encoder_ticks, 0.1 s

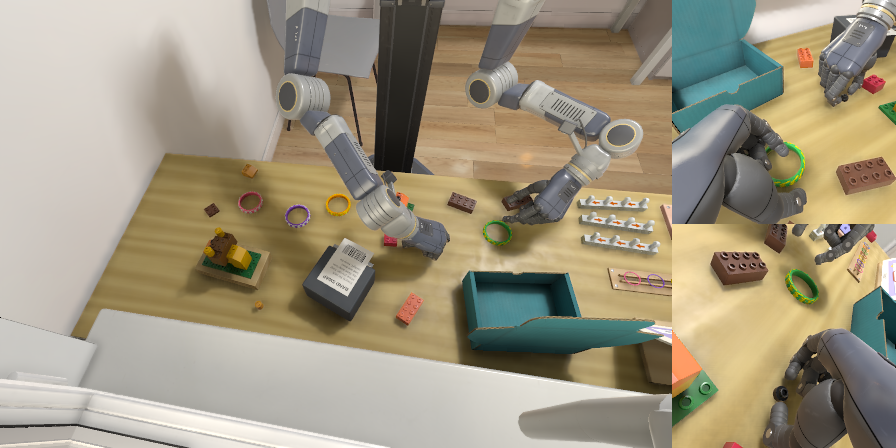R joints -4 46 -53 42 73 -63 -75, 486 88 760, 0 0 -100, -16 99 0, 14, tips 17 26 106, 17 68 108, 6 43 74, -10 41 66, -22 39 60. L joints 22 9 25 87 46 -99 -43, 393 277 820, -13 -56 -82, -97 24 -1, 23, tips 16 -20 124, 15 -74 126, 6 -43 74, -10 -40 66, -21 -39 59. Torso joints 617. Base. Camera 869 -10 1521, -48 -14 -87, -16 98 -7
2004,2570,1444,2529,2876,1337,1196,14,17,26,106,17,68,108,6,43,74,-10,41,66,-22,39,60,2301,2146,2328,3034,2572,925,1558,23,16,-20,124,15,-74,126,6,-43,74,-10,-40,66,-21,-39,59,617,0,0,2048

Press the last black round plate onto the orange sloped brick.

2005,2569,1443,2531,2875,1337,1196,14,17,26,106,17,68,108,6,43,74,-10,41,66,-21,39,59,2301,2146,2328,3034,2572,925,1558,23,15,-20,124,15,-73,126,6,-43,75,-10,-40,65,-22,-39,59,617,0,0,2048
